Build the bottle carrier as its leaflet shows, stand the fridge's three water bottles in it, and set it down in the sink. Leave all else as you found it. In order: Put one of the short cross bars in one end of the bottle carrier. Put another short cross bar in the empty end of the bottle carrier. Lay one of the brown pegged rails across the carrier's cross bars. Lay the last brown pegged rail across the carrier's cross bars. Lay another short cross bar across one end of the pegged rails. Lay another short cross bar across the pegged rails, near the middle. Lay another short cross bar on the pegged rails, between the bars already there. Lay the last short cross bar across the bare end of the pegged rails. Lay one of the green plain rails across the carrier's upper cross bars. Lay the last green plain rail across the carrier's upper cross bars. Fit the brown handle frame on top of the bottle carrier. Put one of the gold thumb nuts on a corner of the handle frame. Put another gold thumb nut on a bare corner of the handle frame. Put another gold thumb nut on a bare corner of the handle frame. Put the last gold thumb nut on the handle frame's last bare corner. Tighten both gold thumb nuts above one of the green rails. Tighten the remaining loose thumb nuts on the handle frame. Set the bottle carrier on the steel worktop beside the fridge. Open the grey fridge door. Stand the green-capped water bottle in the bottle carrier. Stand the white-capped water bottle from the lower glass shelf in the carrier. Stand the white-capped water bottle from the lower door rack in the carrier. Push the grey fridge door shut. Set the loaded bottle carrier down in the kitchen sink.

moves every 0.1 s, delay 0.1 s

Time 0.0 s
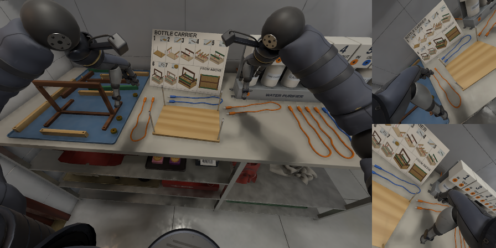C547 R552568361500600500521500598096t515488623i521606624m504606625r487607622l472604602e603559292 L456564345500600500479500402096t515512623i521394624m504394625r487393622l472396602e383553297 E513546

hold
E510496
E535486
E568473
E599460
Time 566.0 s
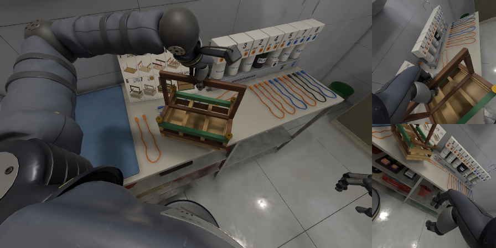C555 R617610264500600499473501596040t515520624i524575625m506574625r490540566l478539559e613592170 L514579341500600499453499412000t515457623i519444624m503452623r488448620l474446608e424543336 E525555

Li500518492r500503499l500502499 B500500416
B500500415
Li496515494m501505498l501504499 B500500414
Lt499473487i492510496m501503499l501504499 B500500412
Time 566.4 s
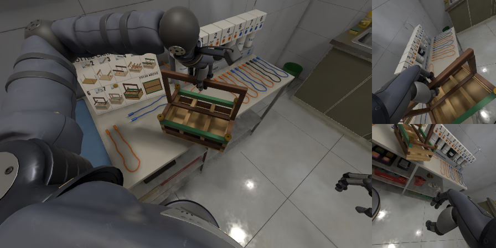C555 R617610264500600499473501596040t515520624i524575625m506574625r490540566l478539559e613592170 L514579341499600499453499412000t516459623i528447624m504453623r488448621l473444609e424543336 E525555

B500500411
Li498515493m501505497r501504498l504506498 B500500411
Lt500476488i498520491m501506497 B500500411
B500500410
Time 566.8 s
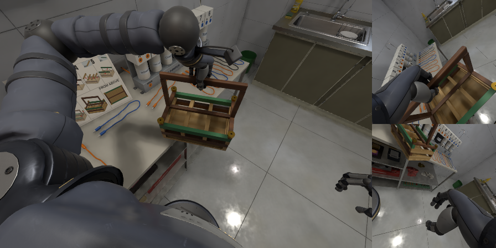C555 R617611264500600499473501596040t515520624i524575625m506574625r490540566l478539559e613592170 L514579341500600499453499412000t516456623i521443625m504452624r488449620l474447608e424543336 E525555

Lr499500500l500500499 B500500410
Lt498474487i494516493m500504498 B500500410
Li494512494m500503498r500502500 B500500410
B500500411
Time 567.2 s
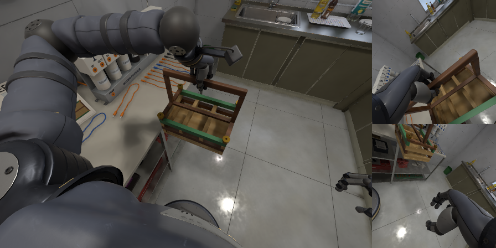C555 R617611264500600499473501596040t515520624i524575625m506574625r490540566l478539559e613592170 L515579341499600499453499412000t515458623i525448624m505453623r487447621l475442609e424542336 E525555

Lt501474487i496514494m500504498r501505498l502504499 B500500413
Lt501475488i496516493m500506497 B500500414
B500500415
Li501520491m501507496r500502500l501501499 B500499417
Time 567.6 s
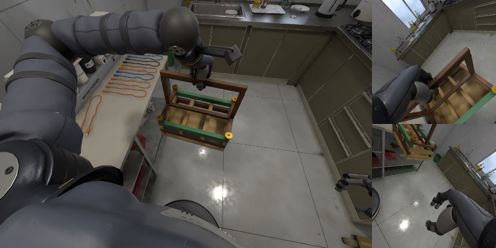C555 R617610264500600499473501596040t515520624i524575625m506574625r490540566l478539559e613592170 L514579341500600499453499412000t515457623i519445625m504453624r488449621l475445608e424543336 E525555

B500499419
Lt501475487i502521490m501507496r500501500l497496501 B500499421
Li499520491r501503499 B500499423
B500499425
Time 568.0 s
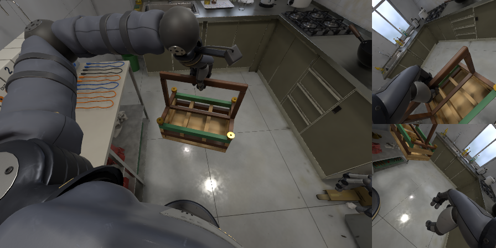C555 R617611264500600499473501596040t515520624i524575625m506574625r490540566l478539559e613592170 L514579341500600499453499412000t516457623i521446624m505453623r487449621l475445608e424543336 E525555

Lt500474487i499516493l501501500 B500499428
Li497514493l502502499 B499499431
R499499499 B499499434
Li495513494l502502499 B500499437
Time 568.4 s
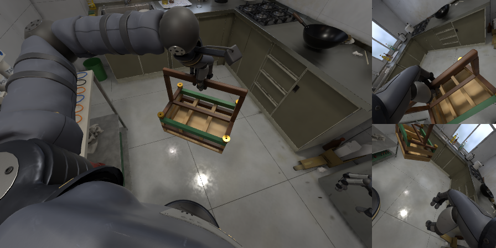C555 R617611264500600499473501596040t515520624i524575625m506574625r490540566l478539559e613592170 L514579341500600499453499412000t516458623i524447624m505454623r488449622l474441609e424543336 E525555

Li500516493 B500499440
Li501518491m500507495r501505498l498498501 B500499444
B500499448
Li495516493m499506496 B500499451
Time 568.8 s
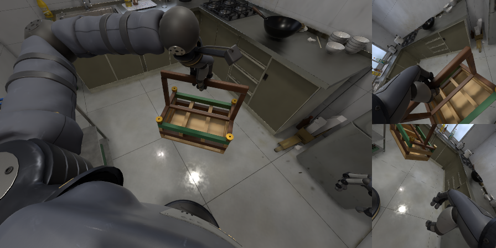C555 R617610265500600499473501596040t515520624i524575625m506574625r490540566l478539559e613592170 L514579341499600499453499412000t518457623i525446624m506454623r488451621l475443608e424543336 E525555

Li500516493m498505498l501501500 B499499455
L498495499m499506497l501502499 B499499459
R499499499 Lm500507496r500505497l500501500 B500499463
B500499467
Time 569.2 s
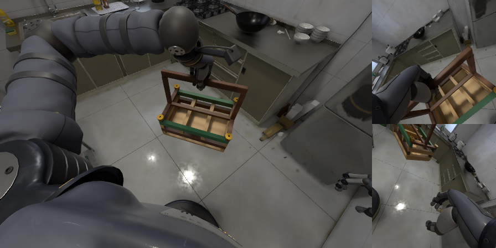C555 R617610265500600500473501596040t515520624i524575625m506574625r490540566l478539559e613592170 L514579342500600499453499412000t516457623i519446624m505454623r488451621l474442609e424543336 E525555

Li501518492 B500499472
B499499476
B499499480
L499494498t499474487i499517492m502507495r501503499l500501500 B500499484
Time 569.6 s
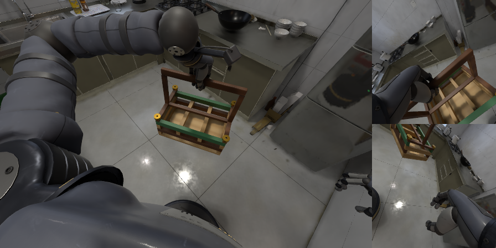C555 R617610265500600499473501596040t515520624i524575625m506574625r490540566l478539559e613592170 L514579341500600499453499412000t515457623i521447624m503455622r487452621l473442609e424543336 E525555

R499499499 B500499489
B500499494
hold
hold
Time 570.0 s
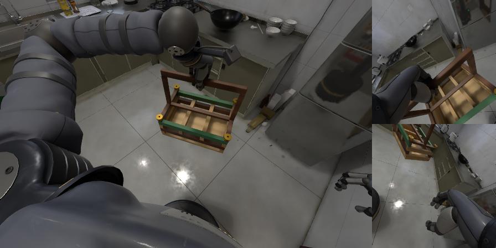C555 R616610265500600499473501596040t515520624i524575625m506574625r490540566l478539559e613591170 L514579341500600499453499412000t515457623i517447624m504455622r488451621l473443609e423543336 E525555

L499494498i502518491m501507496l500501500
hold
R500500499
Li498515493m502507496r500502499l500501500
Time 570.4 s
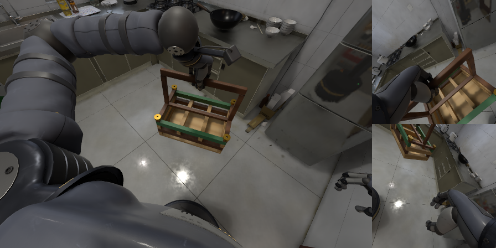C555 R617610265500600499473501596040t515520624i524575625m506574625r490540566l478539559e614591170 L514579341500600499453499412000t516457623i522447624m504455622r488452621l473444609e424543336 E525555

Li498513494l501503499
hold
Lt499475488i499516493m502508495l500502499
hold
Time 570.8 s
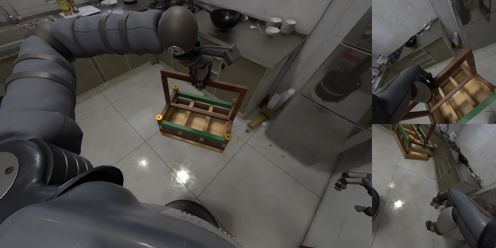C555 R616610265500600499473501596040t515520624i524575625m506574625r490540566l478539559e614591170 L514579341500600499453499412000t516457623i523446624m503455622r487452621l473445609e424543336 E525555

B500500500
Li503518492l500501500
hold
R500500499
